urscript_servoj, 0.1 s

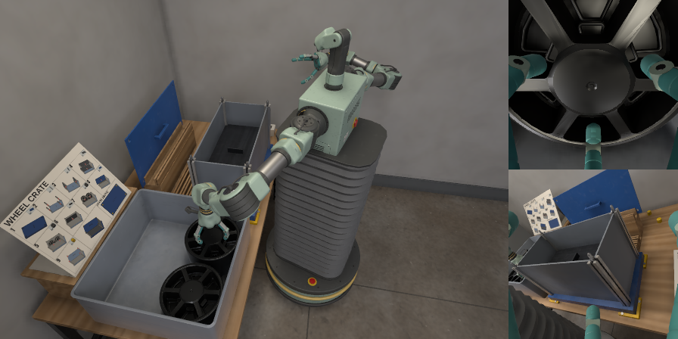R joints 123 124 -112 119 -50 61 -113, 333 -412 1125, 70 70 -13, 27 -43 -86, 142, tips 0 -82 146, 71 41 146, -71 41 146. L joints 96 88 -132 112 -123 66 -39, 289 496 792, 0 0 -100, 65 -76 0, 99, tips 0 58 147, 49 -28 147, -50 -29 147. Torso joints 382. Base. Camera -289 1093 1892, 38 -63 -68, -86 -50 -3
servoj([2.1418, 2.1562, -1.9608, 2.0769, -0.8731, 1.0564, -1.9678]) # right
rq_move(0) # right
set_thumb([0.000, -0.082, 0.146]) # right
set_index([0.071, 0.041, 0.146]) # right
set_middle([-0.071, 0.041, 0.146]) # right
servoj([1.6702, 1.5386, -2.3083, 1.9608, -2.1541, 1.1577, -0.6774]) # left
rq_move(77) # left
set_thumb([0.000, 0.058, 0.147]) # left
set_index([0.049, -0.028, 0.147]) # left
set_middle([-0.050, -0.029, 0.147]) # left
set_torso([0.382])
set_base([0.000, 0.000, 0.0000])

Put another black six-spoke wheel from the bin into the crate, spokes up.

servoj([2.1395, 2.1559, -1.9517, 2.0786, -0.8729, 1.0584, -1.9620]) # right
set_thumb([0.000, -0.083, 0.147]) # right
set_index([0.071, 0.041, 0.147]) # right
servoj([1.5397, 1.4981, -2.2580, 1.9173, -2.1421, 1.0541, -0.6256]) # left
rq_move(76) # left
set_index([0.050, -0.029, 0.147]) # left
set_torso([0.379])
set_base([0.000, 0.000, -0.0001])
